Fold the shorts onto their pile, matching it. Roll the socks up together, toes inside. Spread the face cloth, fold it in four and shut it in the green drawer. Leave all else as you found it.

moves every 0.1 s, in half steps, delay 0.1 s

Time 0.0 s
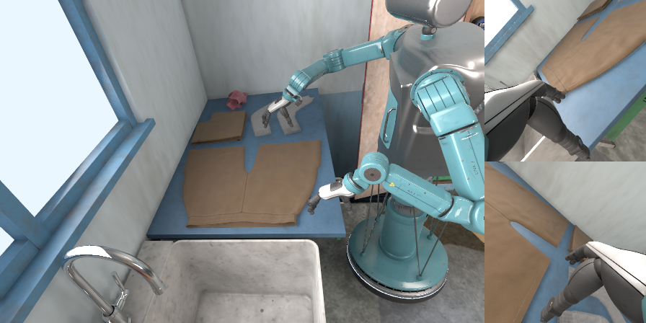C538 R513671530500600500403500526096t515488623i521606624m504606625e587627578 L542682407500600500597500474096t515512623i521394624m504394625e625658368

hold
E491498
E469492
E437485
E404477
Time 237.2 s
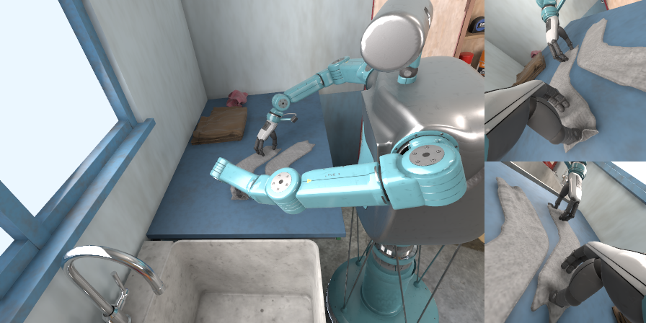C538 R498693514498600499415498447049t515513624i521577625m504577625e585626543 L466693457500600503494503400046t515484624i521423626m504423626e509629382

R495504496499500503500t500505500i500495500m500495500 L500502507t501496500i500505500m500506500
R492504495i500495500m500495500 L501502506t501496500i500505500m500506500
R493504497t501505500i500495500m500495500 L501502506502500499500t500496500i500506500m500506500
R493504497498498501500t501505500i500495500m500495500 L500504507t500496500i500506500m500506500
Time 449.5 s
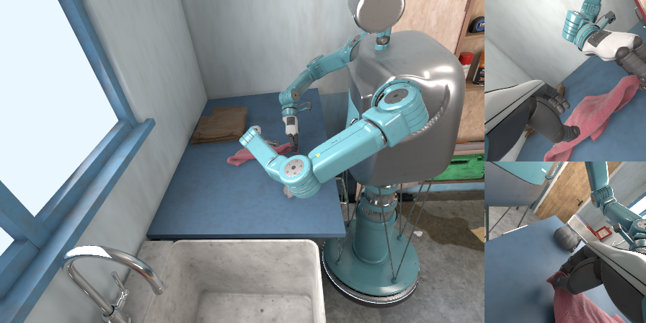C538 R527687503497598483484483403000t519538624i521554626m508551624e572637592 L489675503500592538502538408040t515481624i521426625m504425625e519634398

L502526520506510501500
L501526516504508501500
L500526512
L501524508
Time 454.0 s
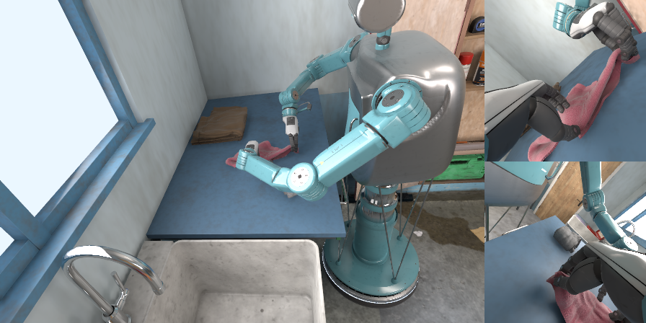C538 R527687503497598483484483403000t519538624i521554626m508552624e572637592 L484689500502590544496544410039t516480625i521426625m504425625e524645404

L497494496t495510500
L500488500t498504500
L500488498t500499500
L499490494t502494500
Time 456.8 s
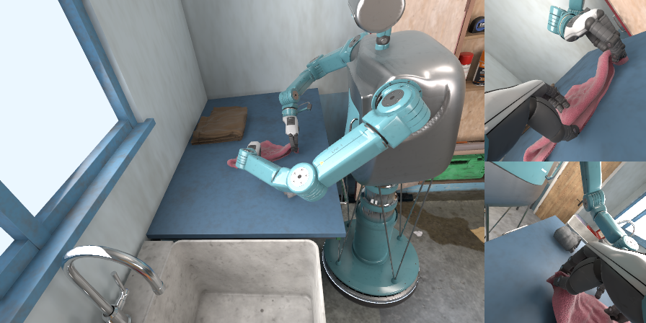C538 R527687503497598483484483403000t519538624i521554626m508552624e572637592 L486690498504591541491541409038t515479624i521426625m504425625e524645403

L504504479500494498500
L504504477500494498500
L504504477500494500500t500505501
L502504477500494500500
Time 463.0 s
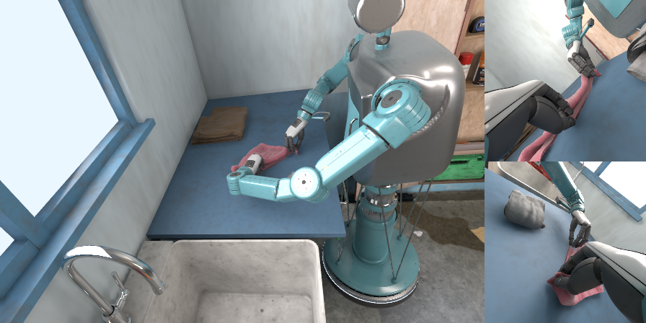C538 R527689504491599495413490452001t517538624i521553626m509554626e582654584 L488692483519583553472556422005t515463624i521443626m504442625e526648403

L501500504473500509500
L501502504473500509500t500502501e484472491
L501502504475500509500
L500502502485500507500t499503501
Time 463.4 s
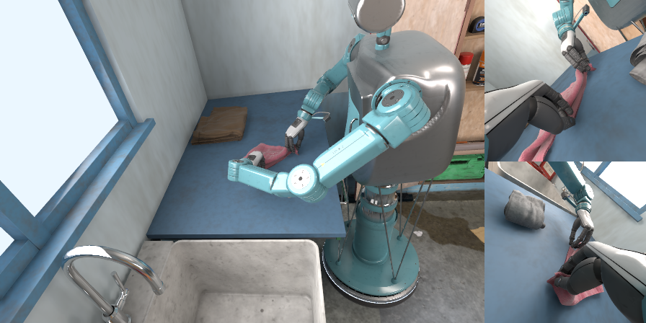C538 R527689504491599495413490452001t517538624i521553626m509554626e582654584 L489692483513593536469538413004t516462624i521443626m504442625e523643401

hold
L500502500t499504501
hold
L500502500498500500500t499507501i500497500m500498500
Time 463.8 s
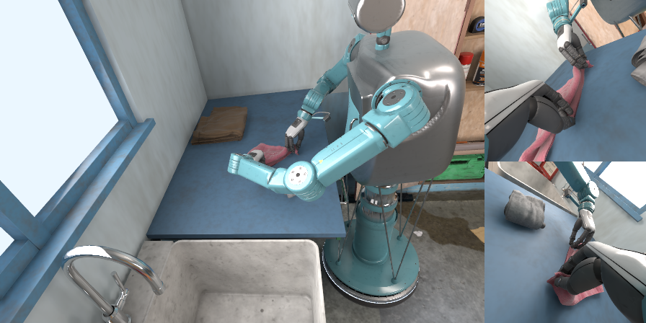C538 R527689504491599495413490452001t517538624i521553626m509554626e582654584 L489692483510595529468531411004t515462624i521443626m504442625e522641400

L503502506485500505500t499514501i500492500m500492500
L504502509473500509500t499521500i500487500m500487500
L504502509477500508500t499529499i500483500m500484500
L503504508487500504500t500528498i500486500m500487500
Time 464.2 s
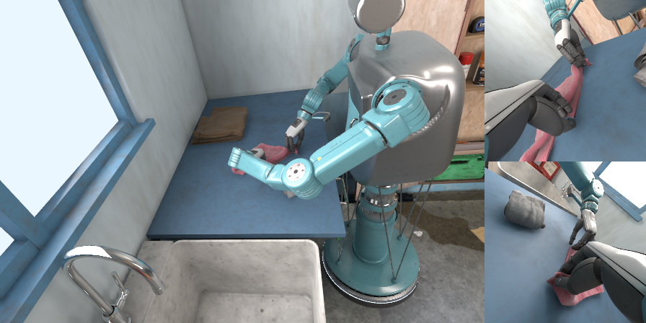C538 R527689504491599495413490452001t517538624i521553626m509554626e582654584 L489692484507598519467520408018t515469624i521436626m504436625e520638401

L503504508492500501500t500523498
L501504506494500501500t500516498
L501504506496500501500t501507499
L503502508496500501500t500501500
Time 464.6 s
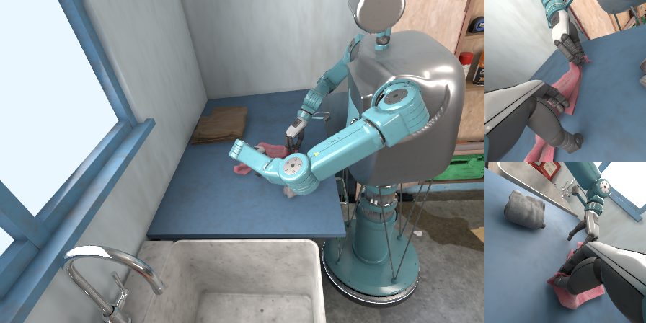C538 R527689504491599495413490452001t517538624i521553626m509554626e582654584 L489692485504599511467512407057t515495622i522423626m504423625e519636403

L503502508t500496501
L503500508498500500500t500492501
L503500508498500500500t500490501
L503502508t500491501
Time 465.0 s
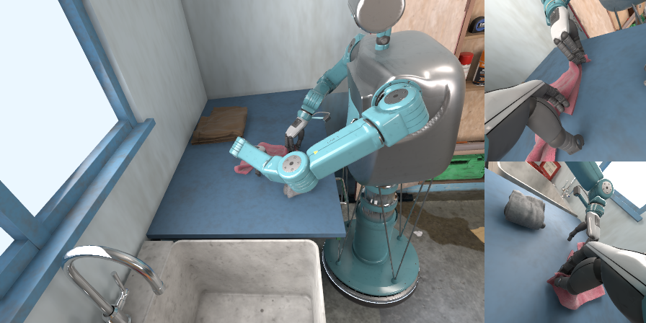C538 R527689504491599495413490452001t517538624i521553626m509554626e582654584 L490693486503600508467509406056t515494623i522422626m504423625e518635405

L503500508498500502500t500493501m499499500
L503500506t500494501
L501502506
Lt500498501m500499500
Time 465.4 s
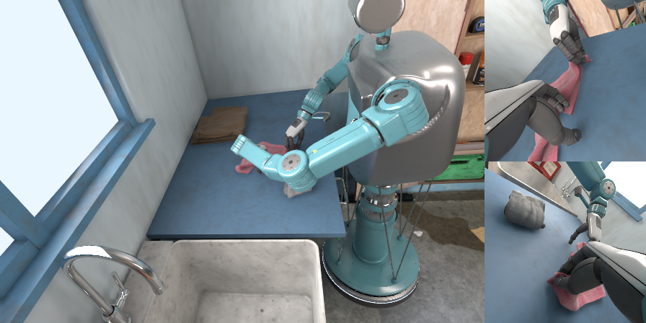C538 R527689504491599495413490452001t517538624i521553626m509554626e582654584 L490693488502600507466507406047t515485624i521422626m504423625e518635406

hold
hold
L500502500
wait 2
L500502500498500500500m501499500
L500504502496500501500t499499499
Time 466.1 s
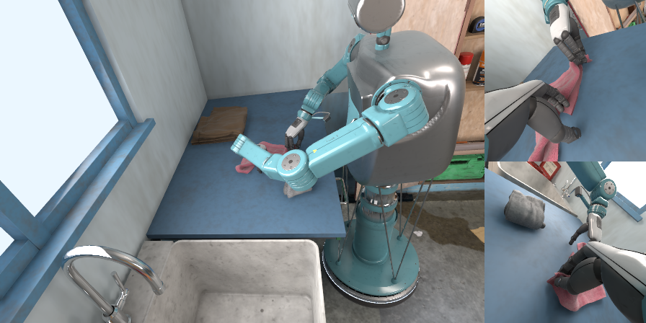C538 R527689504491599495413490452001t517538624i521553626m509554626e582654584 L490693488502600507467507406046t515484625i521422626m504423625e518635406

hold
hold
hold
L502502502t500498501i500503500m500502501
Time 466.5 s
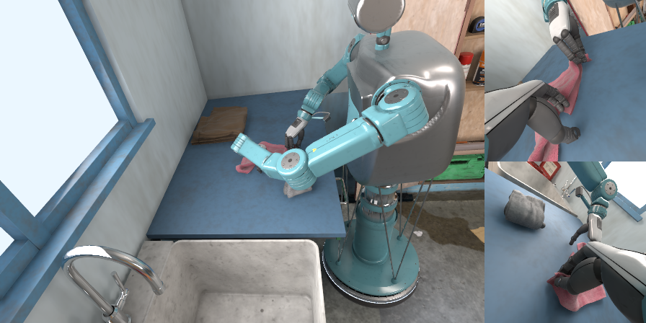C538 R527689504491599495413490452001t517538624i521553626m509554626e582654584 L490693489502600505467506406045t515483624i522422626m505422625e518634407

L503504504502500500500t500496501i500506500m500504501
L503504506m500505500
L503506506502500498500t500495500i500506500m500505500
L503506508504500497500t501494500i500506500m500506500
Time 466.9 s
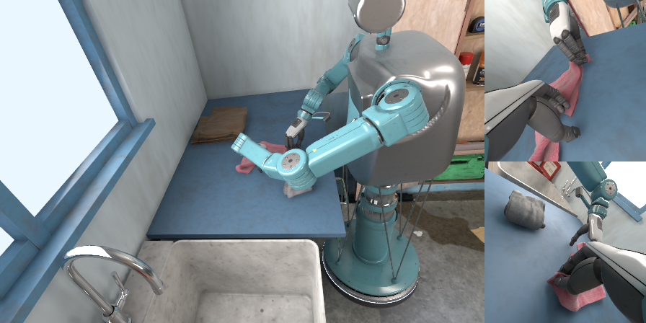C538 R527689504491599495413490452001t517538624i521553626m509554626e582654584 L491693489502600506467507406039t515482625i521428626m505427625e518635407

L503506508t501494500i500506500
L503506506504500499500t501494500i500506500m500505500
L503506506t500493500i500506500m500506500
L503508506504500497500t500493500i500506500
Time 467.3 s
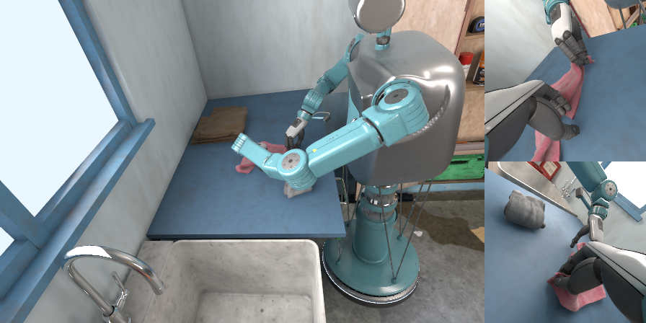C538 R527689504491599495413490452001t517538624i521553626m509554626e582654584 L491692491503600508467509406030t515478625i521434626m505433625e518635407

L503508508506500497500t500492500i500506500m500505500
L503508508506500497500t500492499i500507500m500505500
L503508508508500499500t500492499i500507500m500505500
L503508508509500496500t500492499i500507499m499505500
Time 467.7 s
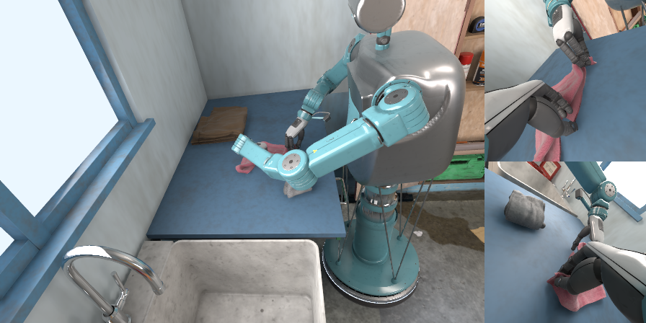C538 R527689504491599495413490452001t517538624i521553626m509554626e582654584 L492692492504599511467512406015t515471625i522442626m505440625e519636408

L503506506509500496500i500507499m499505500
L503506508511500496500t500495500i500506499m500505500
L501504508513500496500t500496500i500505500m500505500
L501504504509500496500t500496500i500505499m500505500
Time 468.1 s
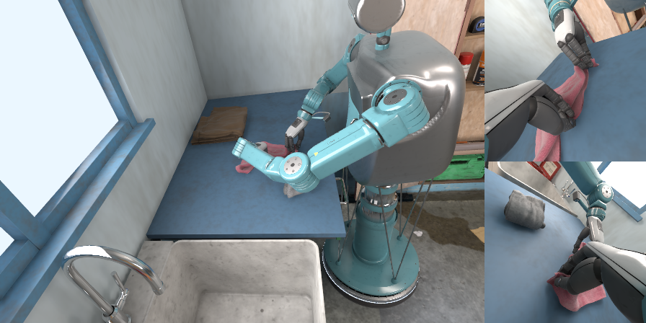C538 R527689504491599495413490452001t517538624i521553626m509554626e582654584 L492693494506598519467520408001t515464624i522449625m504446625e520639408

Lt500496500m500505500
Lt500495500m500505500
Lt500495500m500504500
Lt500494500
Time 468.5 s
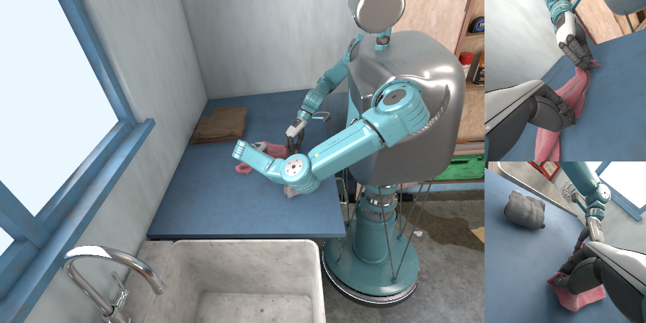C538 R527689504491599495413490452001t517538624i521553626m509554626e582654584 L492692494507597522468523408000t515461625i522452625m504451626e520640408

Lt500493499
Lt500493499
Lt502484494i498509497m501506497
Lt504471485i497519491m501511494
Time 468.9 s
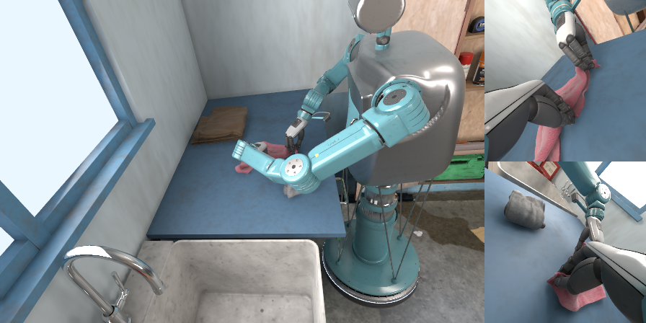C538 R527689504491599495413490452001t517538624i521553626m509554626e582654584 L492692494507597522468523408000t514458625i522450625m504452626e521640408

Lt506461476i496526485m502514491
hold
Lt506465479
L500504500
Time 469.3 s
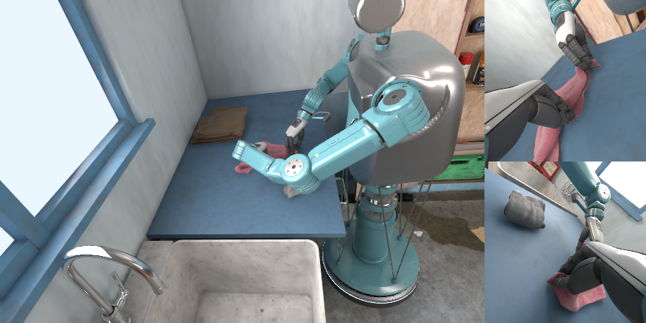C538 R527689504491599495413490452001t517538624i521553626m509554626e582654584 L492693494508597522468523408000t513453623i521452625m504454625e521640408

Lm502512493
L500500498
L499496496
L499490494
L499486494
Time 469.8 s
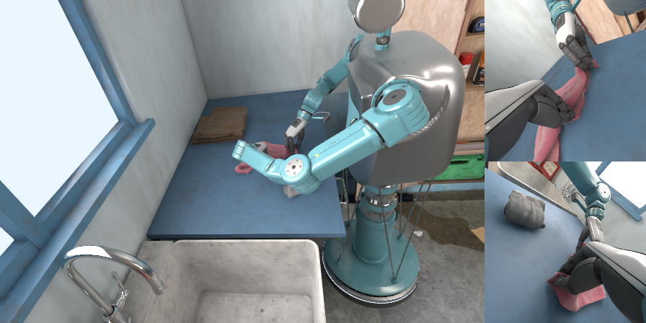C538 R527689504491599495413490452001t517538624i521553626m509554626e582654584 L492692494508597522468523408000t513453623i521452625m504454625e521640407

L497486494
L497486492e495486493
L497484492
L497484492
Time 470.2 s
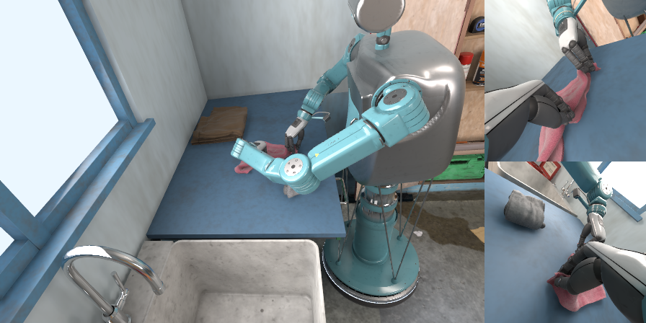C538 R527689504491599495413490452001t517538624i521553626m509554626e582654584 L492689492507597522468523408000t513453623i521452625m504454625e520638406

L499488494t502504502i500498501m500495501
L497488496
L497492496t502503501
hold
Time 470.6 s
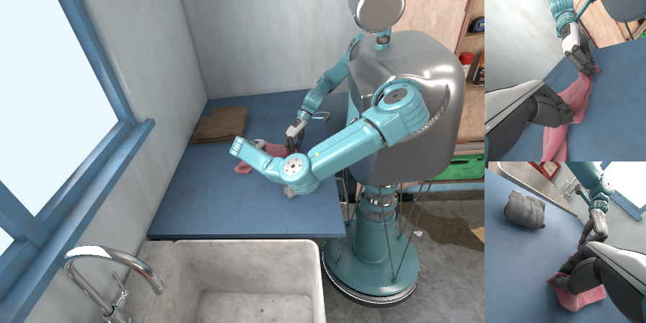C538 R527689504491599495413490452001t517538624i521553626m509554626e583654584 L491686491507597522468523408000t514456624i522448626m504451625e519636404

Lt501498499i499503499m501500500
Lt501495498i499505498m500501499
Lt501497498i499503498m500500499
Lt501500500i500501500m500499500
